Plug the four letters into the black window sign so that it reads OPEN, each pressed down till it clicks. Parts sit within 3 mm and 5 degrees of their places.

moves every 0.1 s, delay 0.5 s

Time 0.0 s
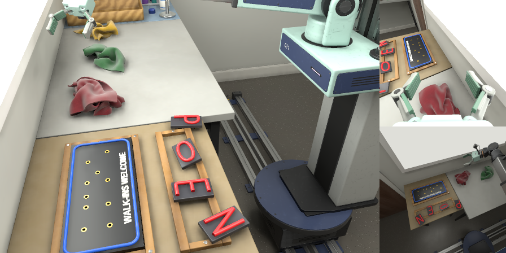C535 R414587484481553417402496520096e450559530

hold
R505503499502498502500
R514507496506495505495
R528514492512490510500
R542520487517484514492
R555526484522478518500
R563530482525473520497
R568532481526470520500
R570534480526467519496
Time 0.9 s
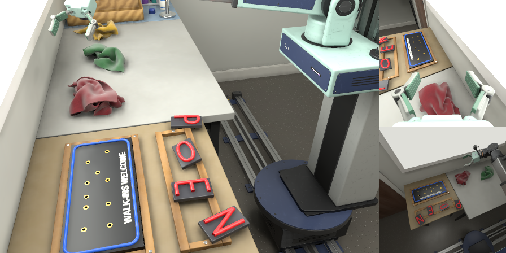C535 R418589483482557420402490515091e453559528

R570534480526464518500
R570534480526462516496
R570533481526460515500
R570533481525458513494
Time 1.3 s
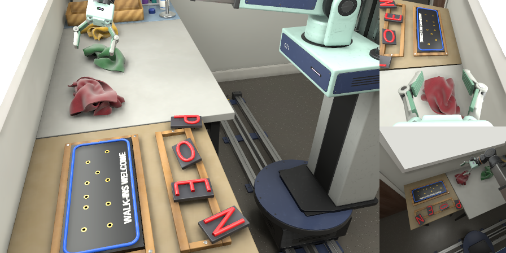C535 R438598477488574433407468481084e469559516

R569533481524457511500
R568533481524455509500
R561531484521459507500
R551530486518465505500
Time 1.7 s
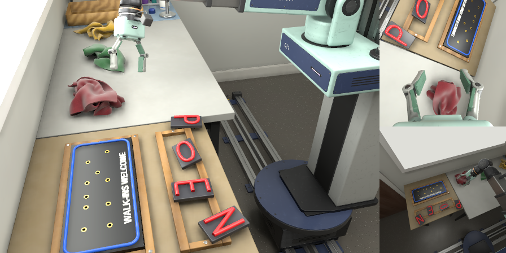C535 R462610470496589455433464435076e489562501

R536527490513475503500
R522525494508484501500
R511520497504492500500
R504515499
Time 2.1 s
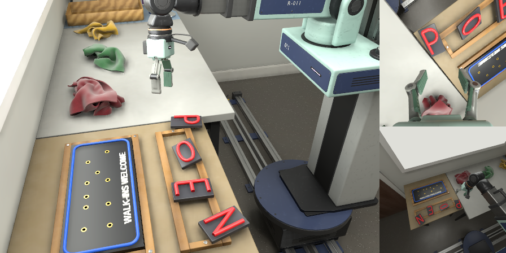C535 R485621464501598481479482404070e508568484

R502509499500499500500
R501505499
hold
hold
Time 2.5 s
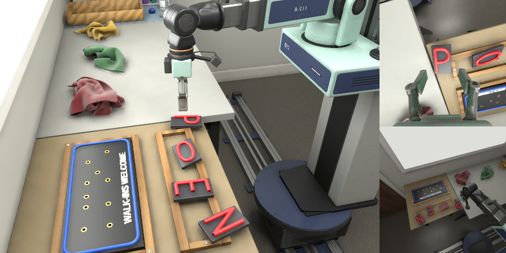C535 R495630461501600493503493400070e516574477

hold
R500505500498500500500
R501511500497501500500
R502519500496501500500
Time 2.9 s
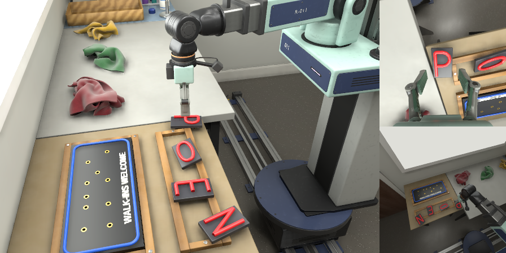C535 R495633461501600493504493400070e517576476

R502523500497501500500
R502523499
R501519499
R500512499499500500500
R500507500
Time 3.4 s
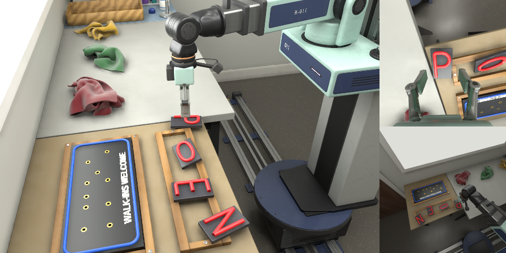C535 R495635461501600491503491400070e517579478

hold
R500501500
hold
R500500500500500500472
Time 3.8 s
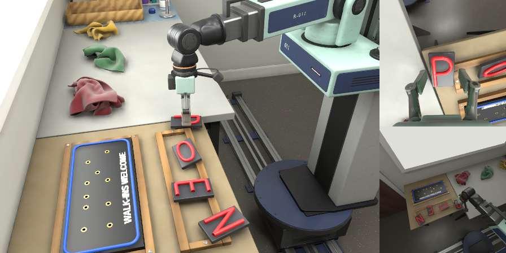C535 R496642461501599489503489401070e518584478

hold
hold
hold
hold
hold
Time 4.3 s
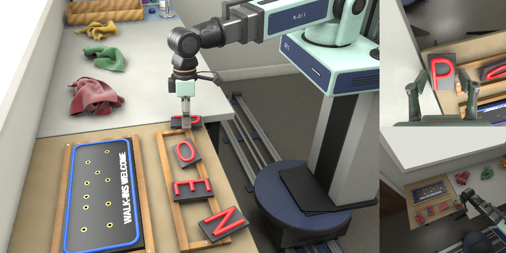C535 R496643461501599488503488401070e518585478

R500497500
R500490500
R500479500
R500468500
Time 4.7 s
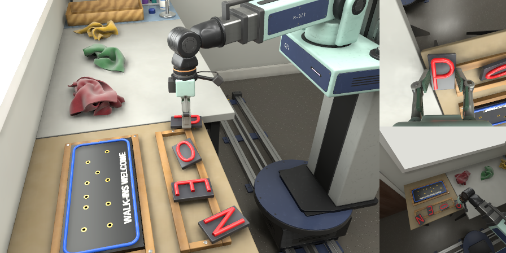C535 R496643461501599488503488401055e518585478

R500466500
R500473500
R500485500
R500494500
hold
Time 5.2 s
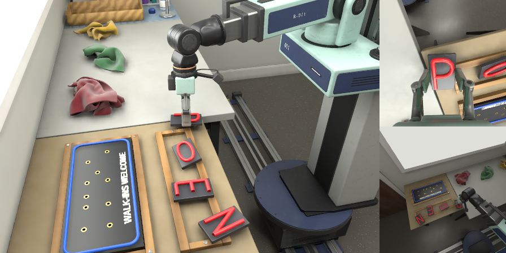C535 R496639461501599488503488401055e518580478

R500499500
hold
hold
R496499494500493501500
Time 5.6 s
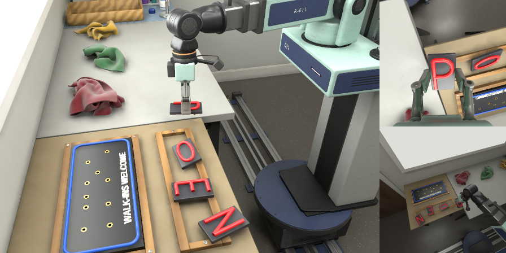C535 R496631461501599488503488401055e518575478

R492498487500484502500
R485497477501471504500
R480497469502460505500
R475496461502451506500
R472496456502445506500
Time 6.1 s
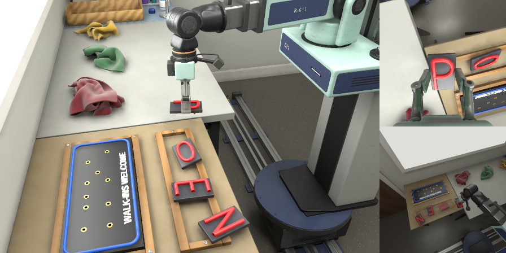C535 R496630460501599488505488401055e517574478

R470495453502442505500
R470496452502441505500
R470496451502440505500
R470497452502440505500
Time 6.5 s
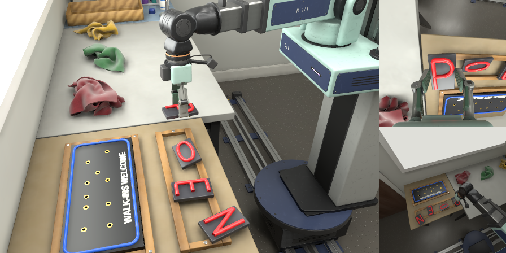C535 R490629451500600490545491411055e511573469

R469498451502439504500
R468499451503440504500
R468499451503440503500
R469500451503440503500
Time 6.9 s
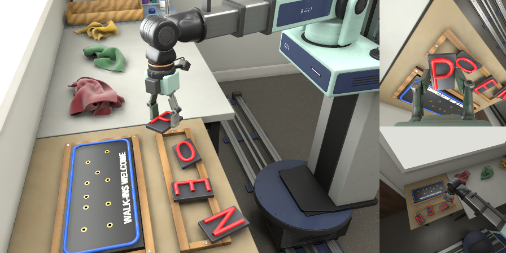C535 R480628435500600493591497460055e500572452

R469501451503439502500
R469502450503439501500
R468503450503439501500
R469503451503440500500
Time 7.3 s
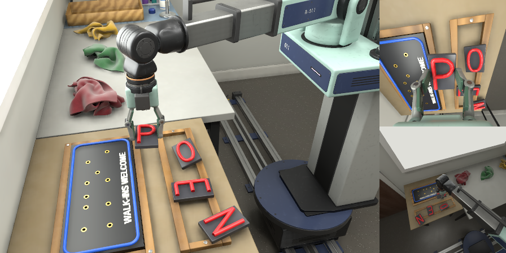C535 R469627418500600496596502529055e489571435

R470504453503443500500
R473506458503449500500
R479509467502460500500
R485512477502471500500
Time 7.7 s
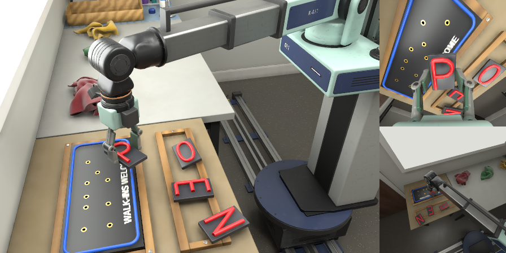C535 R458628401499600500553500585055e478572417

R492515487501483500500
R496516494
R499514498500497500500
R499510499
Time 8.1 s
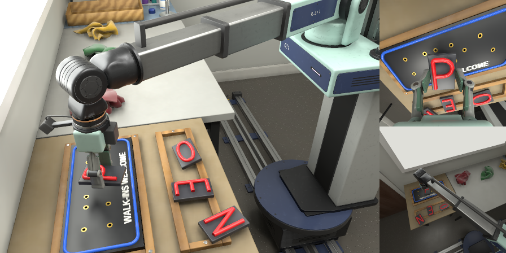C535 R449630386499600503495497600055e468573401

R499506499
hold
R500501500
hold
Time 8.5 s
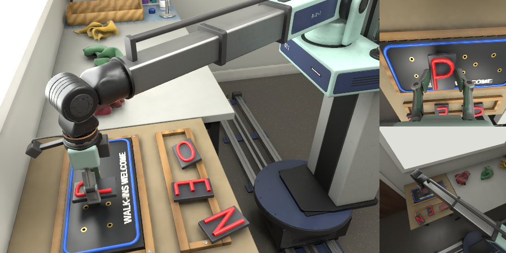C535 R447635383499600504480496598055e466578397

hold
R500503501
R500506501
R500508501
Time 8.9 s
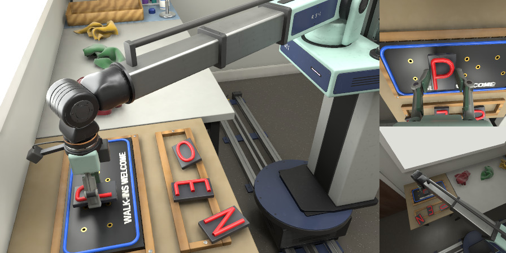C535 R447637383498600504479496598055e466579397

R500509500
hold
hold
R500501500
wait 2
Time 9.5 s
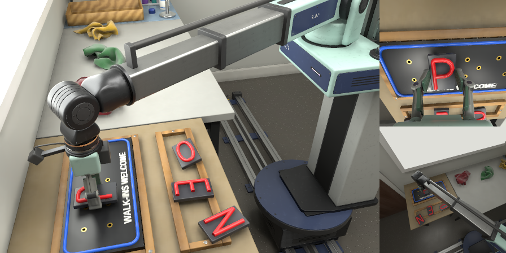C535 R447639383498600504479496598055e466582397

R500505500
R500509500
R500512500
R500514500
R500515500500500500500
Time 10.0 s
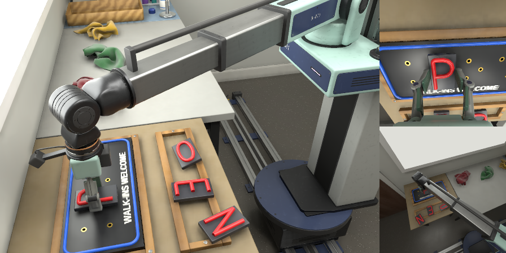C535 R447640383498600504479496598055e466582397

hold
R500510500
R500505500
R500502500
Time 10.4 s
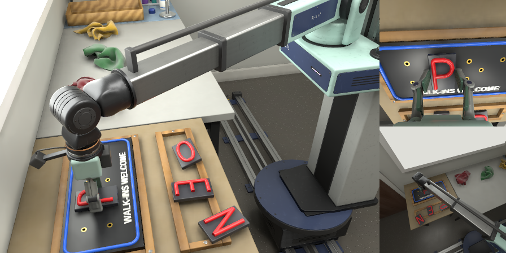C535 R447641383498600504479496598055e466583397

R500499500
hold
hold
hold
hold
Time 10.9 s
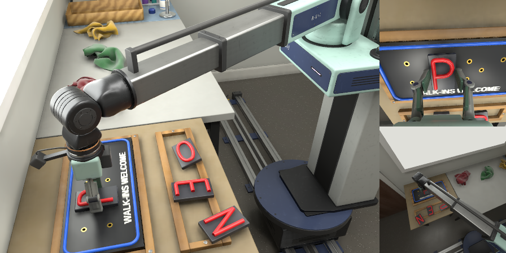C535 R447641383498600504479496598055e467583397

R500498500
hold
hold
R500498500500500500510
R500498500500500500509
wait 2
R500498500
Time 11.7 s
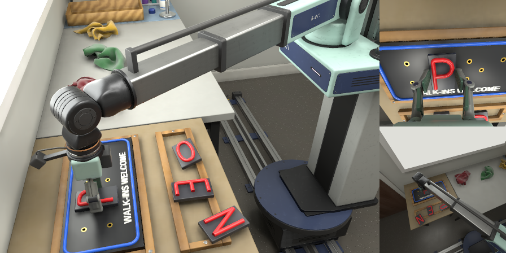C535 R447641383498600504479496598055e467583398

R500493500
R502485500
R506478501
R516475503
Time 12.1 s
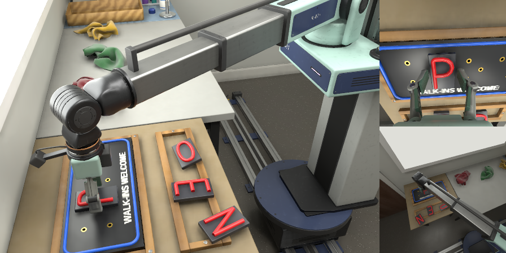C535 R447640383498600504479496598064e467583397

R530476505500501499500
R545481507500502499506
R559486508
R567490509499502499500
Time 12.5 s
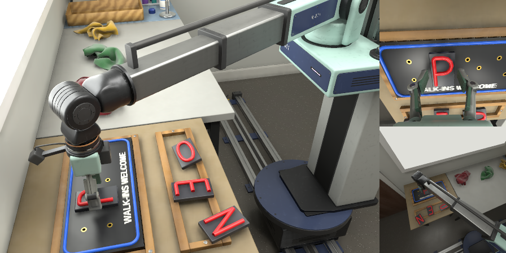C535 R447636383498600504479496598064e467579398

R572492511
R572494511
R571495511500501499500
R563499510500501498500
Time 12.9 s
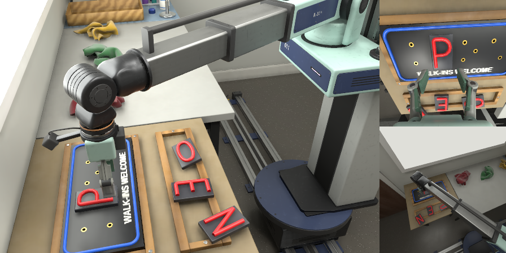C535 R460629385499600504481496598069e479573400

R549504508
R534509506
R520513503
R510514501
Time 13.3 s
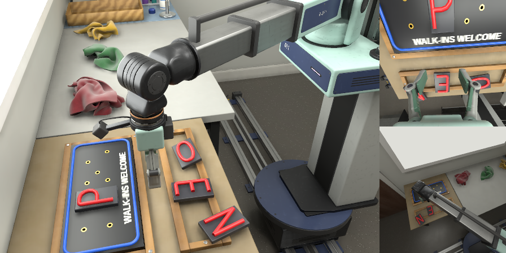C535 R485627389499600503482497598070e502571406

R504512500
R501508500
hold
hold
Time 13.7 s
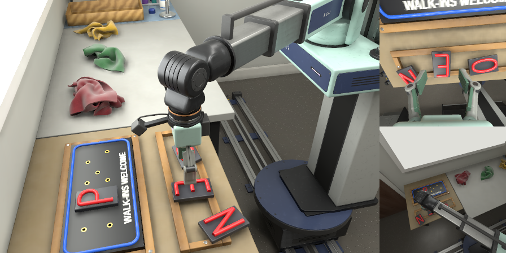C535 R499629391501600503483497598070e514573409

hold
hold
hold
R500501500
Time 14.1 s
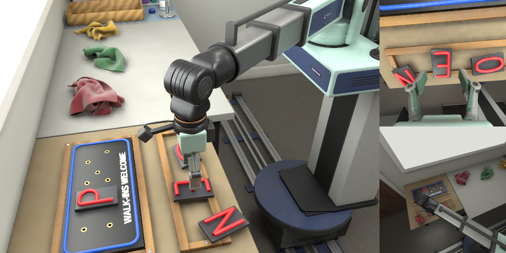C535 R500632391501600503483497598070e515575409

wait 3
R500506500499501500500
R500511500498501501500
R500519499497501501500
R500523499497501501500
R500522499
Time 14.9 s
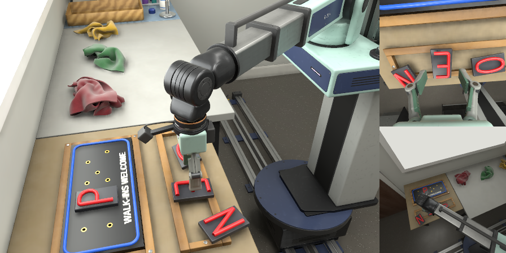C535 R500632391501600503483498598070e515576409

R500518499
R500512500
R500507500
hold
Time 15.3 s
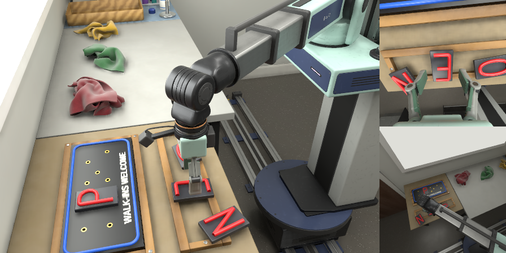C535 R500638391500600500484500599070e516580410

hold
R500500500500500500472
hold
hold
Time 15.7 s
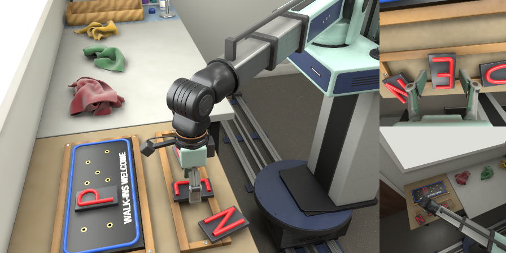C535 R500643391500600499484501599070e516584411

hold
hold
hold
R500499500
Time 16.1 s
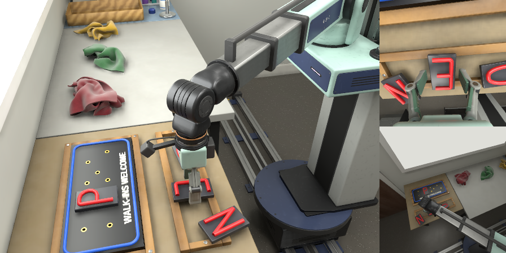C535 R500643391500600499484501599061e516585411

R500494500
R500486500
R500473500
R500464500
R500468500
R500478500
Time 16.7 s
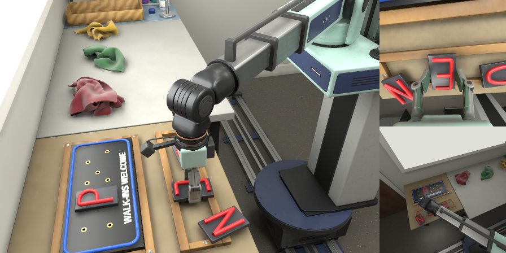C535 R500642391500600499484501599055e516584411

hold
hold
hold
hold
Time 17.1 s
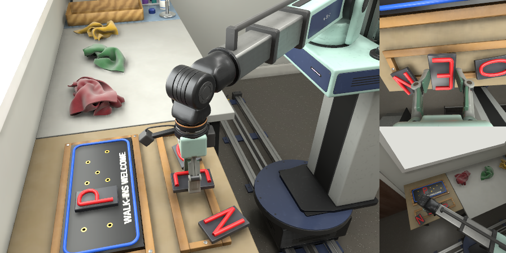C535 R500632391500600499484501599055e516576411

R495499501500508500500
R490499502500517500500
R481500504500530500500
R474500505500541500500
R467500506500551500500
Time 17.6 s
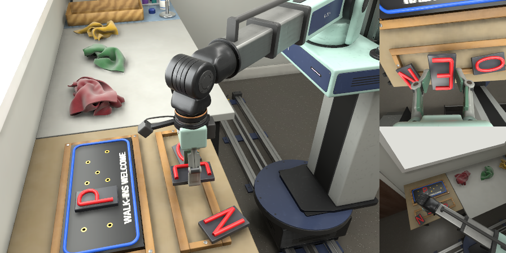C535 R500630391500600499484501599055e516574411

R463499507500557500500
R462499507500560500500
R461499508500562500500
R461500508500562500500
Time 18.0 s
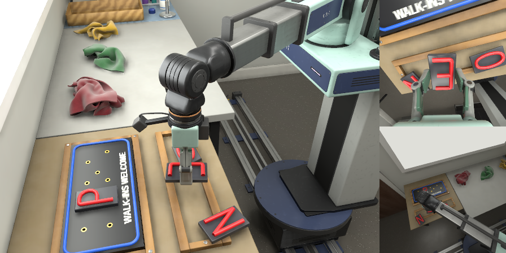C535 R494630392500600499514501599055e511574411

R461500508500562500500
R461500508500562500500
R461499507500562500500
R460499508500562500500
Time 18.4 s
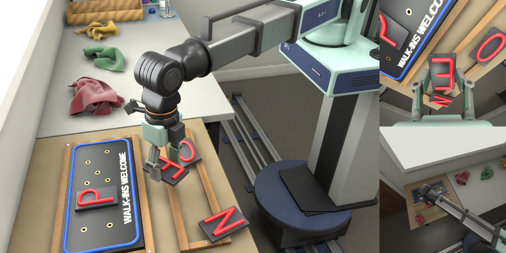C535 R482630394500600499574501568055e500573412

R460499507500562500500
R460500508500562500500
R461500508500562500500
R462501508500560500500
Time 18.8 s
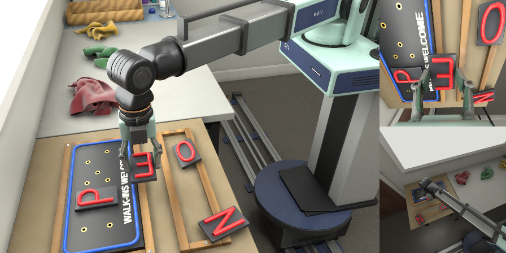C535 R468630397500600500600500501055e487573414

R465502507500555500500
R472506505500544500500
R480510504500532500500
R489514502500519500500
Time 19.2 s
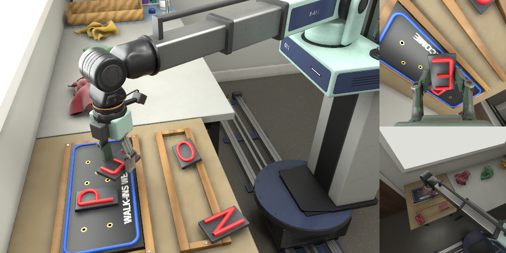C535 R455630399500600500575500434055e474573415

R495515501500510500500
R498514501
R499511500
hold
